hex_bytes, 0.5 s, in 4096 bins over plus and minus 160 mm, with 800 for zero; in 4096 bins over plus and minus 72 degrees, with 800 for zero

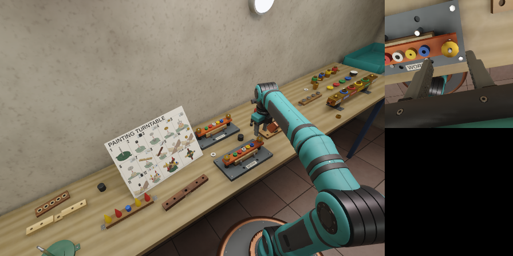R 274 694 771, 0 100 0, 85 0 53, 50. Base. Camera 840, -7 64 77, 99 11 0

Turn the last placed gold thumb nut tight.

80D4E66538008008008B0800800800
